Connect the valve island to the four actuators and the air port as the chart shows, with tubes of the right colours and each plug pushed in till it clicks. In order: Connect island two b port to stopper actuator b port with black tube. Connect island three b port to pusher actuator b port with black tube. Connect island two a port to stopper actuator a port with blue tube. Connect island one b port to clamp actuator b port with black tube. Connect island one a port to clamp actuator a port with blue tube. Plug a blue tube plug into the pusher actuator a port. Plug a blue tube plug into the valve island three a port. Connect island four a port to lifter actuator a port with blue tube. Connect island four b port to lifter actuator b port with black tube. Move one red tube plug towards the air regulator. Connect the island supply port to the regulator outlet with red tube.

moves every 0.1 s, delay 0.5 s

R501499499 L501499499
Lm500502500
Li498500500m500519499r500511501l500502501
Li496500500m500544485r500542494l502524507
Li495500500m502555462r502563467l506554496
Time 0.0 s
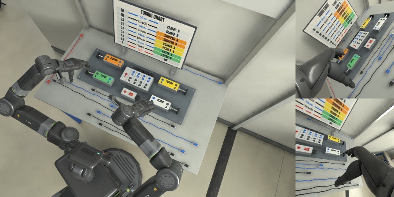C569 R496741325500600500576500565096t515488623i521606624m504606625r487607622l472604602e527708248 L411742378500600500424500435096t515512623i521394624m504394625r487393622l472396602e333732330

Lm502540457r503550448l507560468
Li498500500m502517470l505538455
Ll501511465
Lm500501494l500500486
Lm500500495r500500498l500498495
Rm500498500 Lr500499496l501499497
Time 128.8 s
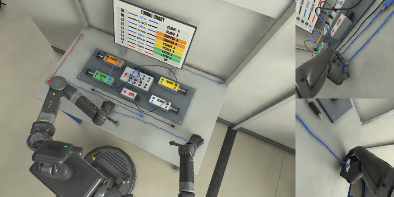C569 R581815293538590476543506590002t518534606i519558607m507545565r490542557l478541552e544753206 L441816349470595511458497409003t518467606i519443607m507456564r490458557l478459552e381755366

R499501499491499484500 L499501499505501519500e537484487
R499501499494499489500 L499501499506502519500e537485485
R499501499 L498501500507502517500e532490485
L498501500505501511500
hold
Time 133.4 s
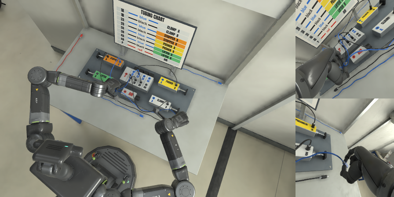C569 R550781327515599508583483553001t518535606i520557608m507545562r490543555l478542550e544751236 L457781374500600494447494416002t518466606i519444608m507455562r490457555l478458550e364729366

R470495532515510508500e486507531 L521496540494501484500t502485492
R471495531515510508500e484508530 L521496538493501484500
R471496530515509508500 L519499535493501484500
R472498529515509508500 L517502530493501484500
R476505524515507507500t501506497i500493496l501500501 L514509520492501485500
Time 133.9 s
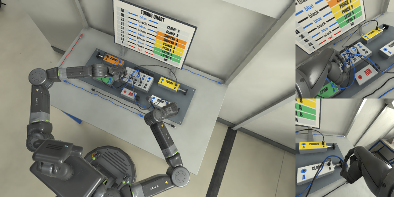C569 R534779345504595532593485533001t518535606i520557608m507545562r490543555l478542550e539756252 L468778394526594480444498417001t518465606i519444608m507455563r490457555l478458550e364736367

R482511519516505506500 L511515512491501486500
R489520512517503504500t502507497e494523497 L507521504491500487500
R495525507517501503500 L504524499492500488500
R498528503515500502500t500509496i501491496 L502524497494500490500
R500526501512499501500t500509496 L502521496496500492500
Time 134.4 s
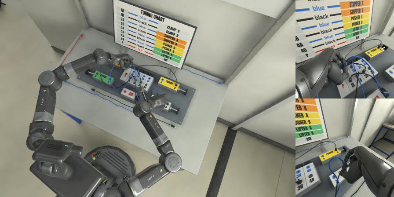C569 R519777363499583556599493513001t518535606i520557608m507545562r490543555l478542550e530762266 L479777413550580468442504418001t518465606i519444608m507455563r490457555l478458550e374747367

R500520501508499500500 L502514497497500495500
R500513500504500500500t500508496i501493496 L502509498
hold
R500501499 L500500498
hold
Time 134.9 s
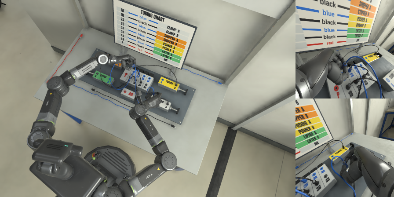C569 R514788369496565576600496508001t518535606i518557608m507545562r490543556l478542551e528774262 L482788414565563458442504418001t518465606i519444608m507455563r490457555l478458550e376761365

hold
hold
hold
hold
R502499498 L501498498
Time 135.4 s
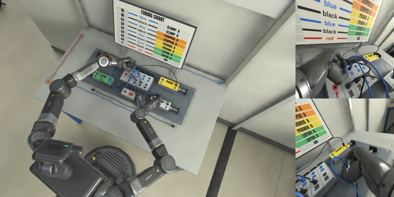C569 R514793370496560580600495509001t517535606i518557608m507545562r490543556l478542551e527777260 L483792414567560456442504418001t518465606i519444608m507455563r490457555l478458550e376764365

hold
hold
hold
L500499498
hold
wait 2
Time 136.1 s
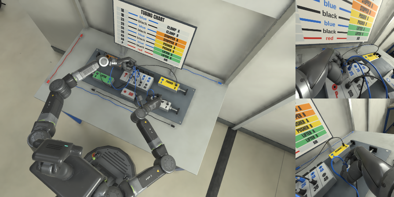C569 R515793370496561580600495509001t517535606i518557608m507545562r490543556l478542551e527777260 L483792414567560456442504418001t518465606i519444607m507455563r490457555l478458550e377764365

R501505498501500501500e502500498 L500506498499500500500t502486493i503514491
R501510497 L501513498
R501512497 L501514498
R500509498 L501509498
R500507497500500499500 L498506499
R500505496500500498500 L497505501502500500500e500500500
R500504495495500498500t501509496i502492496 L496505501505499503500t502487494i503513491
R500504496490501498500t501510495i502490495 L496505501507499507500
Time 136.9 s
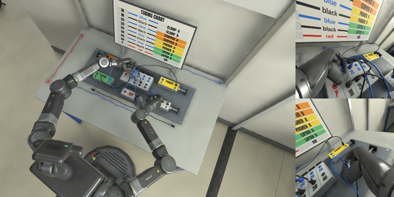C569 R515796369495560580600496509001t517535606i518557608m507545562r490543556l478542551e528778259 L483796413567560456442503418001t518465606i519444608m507455563r490457555l478458550e377766364

R500503498492501498500t500512494i502489494 L497504500505499506500
Rt500513493i502488493 L497503500
Rt500515492i503487492
Ri503486492
Rt499515492
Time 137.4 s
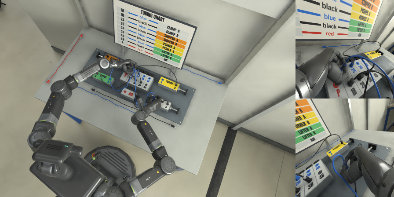C569 R515799368497563578599494509002t519534606i519557608m507545562r490543556l478542551e527778260 L483798414566563459443506418001t518466606i519444608m507455563r490457555l478458550e377765365

R499503498498500499500t500519489i504482489 L497503500501500502500t501482490i504517488
R499504499496500498500t500520488i504482488 L496504500503500503500t501481489i504518487
R499506499496500498500t500520487i504481487 L496506499504500503500
R498508499497500497500 L496509499504500501500
R498510499498500497500 L496511500503500500500
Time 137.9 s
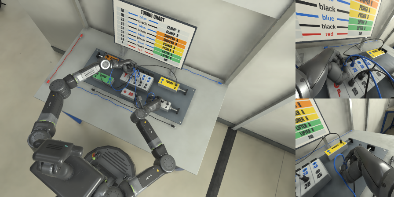C569 R516799368498567575599493508001t520535606i518557608m507545562r490543556l478542551e527778260 L483799414564567461443507418002t519466606i519444607m507455563r490457555l478458550e376764365

R498511499499500497500 L496513500502500500500
R498512499499500498500 L497513499502500500500
R499512499 L497513499
R499512499499500499500 L497513499
Re499501500 L497513499
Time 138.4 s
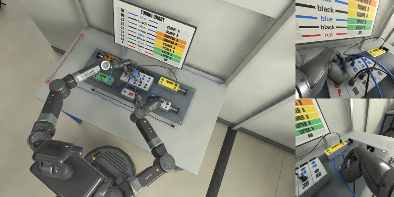C569 R516800368501569572599489509000t522536606i519557608m507545562r490543556l478542551e526777262 L483799414563569465443511419001t520465606i519444607m507455563r490457555l478458550e376764365

hold
hold
hold
R500505499500500501500t499517490i503483490m500500501r500500501 L499505499499500500500t499490495i502510495
R500499499t497507495i501493495m500499505r500500503l500500503 L500499499t499500500i500501500
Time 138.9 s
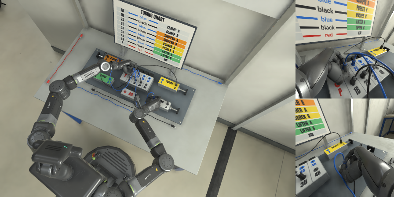C569 R516801368504569572598485509000t522536606i519557607m507545562r490543556l478542551e526778262 L483800414564570468443515419001t521465606i519444607m507455563r490457555l478458550e376765364

R500498499501500500500t496496500i499505499m500497508r500498507l500499505 L500497499499500499500t500501500i500499500
Rt496492501i499510500m500499507l501498505 L500497498500500499500t500501500i499498500
Rt496491502i499510501r500499505l500499504 Lt500502499i499498499
Rt497494501m499501505r500500504l500499503 Lt500503500i499498500
Rt499498499i500501500r500500504l500499504 Lt498507500i498491500m500501504r500501504l501501503
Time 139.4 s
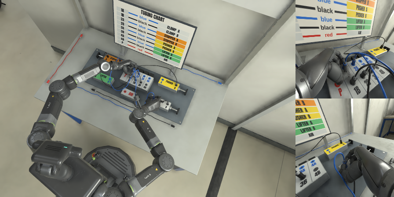C569 R516801368504569572598485509000t522536606i519557608m507545563r490543556l478542551e526777262 L483801415563571468443515419001t522466606i521444608m507455563r490457555l478458550e375765365

Rt500500499r500500505l501499504 Lt497505500m500502507
Ri500499500r500499504l501500505 Lt497502500i499495500m500502507r500502507l501502506
Lt498499500m500500506r500501503l500501503
Lm500500505r500500502
R501498498l500500501 L499496500t499500500r500500502l500500502
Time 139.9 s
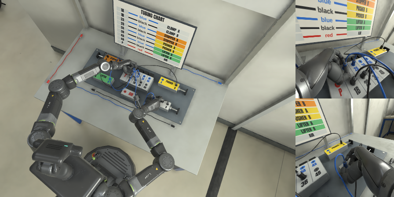C569 R515801368505569572598485508014t517527607i518567608m506543573r490541564l478540557e526777262 L483800414564570468443515419007t522470607i519441608m507455563r490457556l478458550e375765365

R501494495 L496491501
R500485492 L492481503r500500502
R499475488r500500499l500500499e508489496 L488471504r500500502l500500502
R499467484r500500498l500500498e511485495 L484462504
R501461481499499499500e512482494 L480459502500500501500
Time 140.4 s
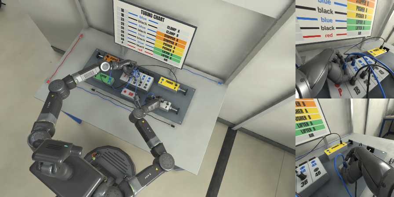C569 R515801368505569572598485508013t517527606i518567608m506543574r490540569l479539562e526777262 L483800414564570468443515419012t518473607i518434608m507457573r490459562l478460556e375764365

R505462481497498498500r500500498l500500498e512481492 L474462497501501503500r500501501
R511467483494497497500e512479491 L468469490503501505500
R517478485491495495500e513480489 L462478482504501506500
R523487487488493492500e513481486 L458484475504502508500
R527493488486493491500e512482485 L455488472504503509500
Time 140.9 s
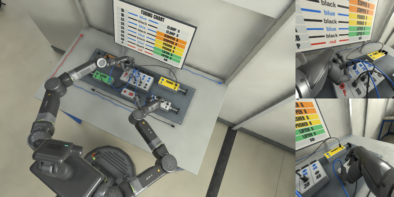C569 R516790362504569573598485509013t517527606i518567608m506543574r490540568l479539561e531772259 L477787417564570468443515419013t518473607i518434608m507457574r490459565l478460559e368757366

R529495489485493491500 L454489470504503509500
R528496489485492491500 L454491470504503510500
R528496489486492491500 L454490470504503510500e461488481
R528496489486492491500 L455490470504503510500e463489479
R529496489485492490500 L454490470504503510500e463492476
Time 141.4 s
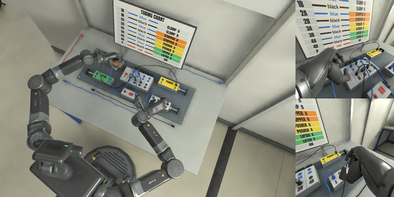C569 R524778354506579562595477520013t517527606i518567608m506543574r490540566l479539560e538761252 L457775409555578471440513421013t518473607i518434608m507457574r490460566l478460559e346747363

R528495489485492490500 L454490470505503510500
R528497489486492491500 L453490470505503510500
R528497489486492491500 L454490470504503510500
R528497489486492490500 L455490470504503509500
R527496489486493490500 L456491471504503509500
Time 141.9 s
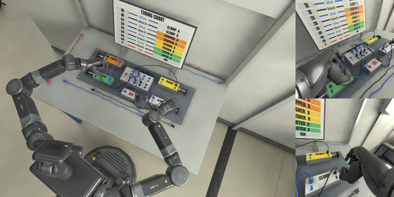C569 R539777348513591540587470540013t517527606i518567608m506543574r490540566l479539560e542753246 L433771395540588476435509424013t518473607i518434608m507457574r490460566l478460559e325742352

R527497489485493491500 L457491472504503509500
R528497489485492491500e502487496 L462492475503502509500
R528497489486492490500 L470493480503502507500
R528497489486492490500 L481495487
R527498489485492491500 L492497494500501502500
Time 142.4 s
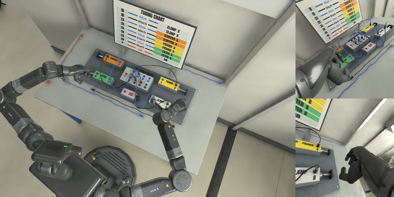C569 R554775342525595518574469560013t517527606i518567608m506543574r490540566l479539560e543748242 L408766380524596483431505427013t518473607i518434608m507457574r490460566l478460559e309741336

R528498489485492491500
R527498489486492491500
R528498489486492490500
R527498489486492490500
R526498489486493491500
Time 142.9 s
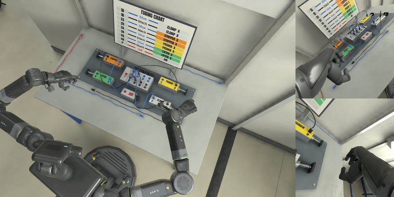C569 R569774336540592497560476577013t517527606i518567608m506543574r490540566l479539560e544742240 L391764370513598488429501429013t518473607i518434608m507457574r490460566l478460559e302742325

R525498489487493491500e500493499
R520499491489494493500 Le501502502
R515498493492496495500
R508500496496498497500
R503499498499499498500
